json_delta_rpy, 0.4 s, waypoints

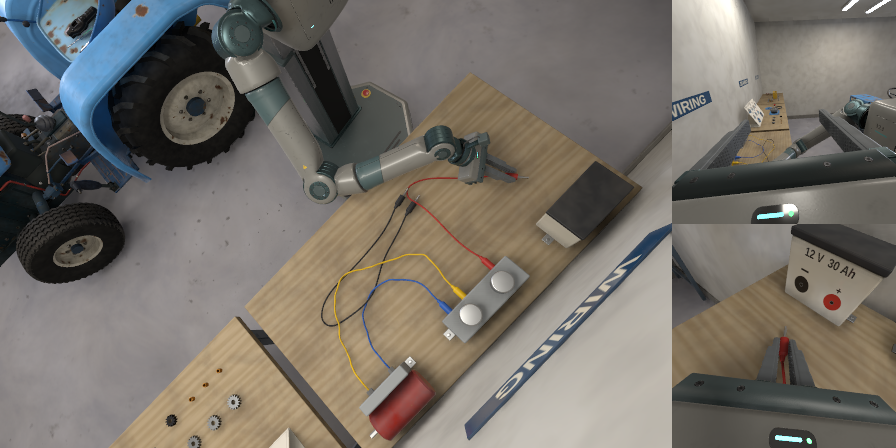R 758 -56 27, 66 33 -67, 44 -90 0, 16. L 545 89 572, -18 -98 -7, -98 17 10, 128. Base. Camera 837 -506 1181, -33 4 -94, 77 59 -24

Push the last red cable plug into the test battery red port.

{"right": {"position": {"x": 31.7, "y": -11.5, "z": 31.0}, "rotation": {"roll": 0.0, "pitch": 0.2, "yaw": -19.4}, "grip": 0.00}, "left": {"position": {"x": -0.3, "y": 0.5, "z": 0.1}, "rotation": {"roll": 0.0, "pitch": -0.1, "yaw": 0.0}}, "base": {"forward": -0.1, "left": 0.1, "turn_left": 0.0}}
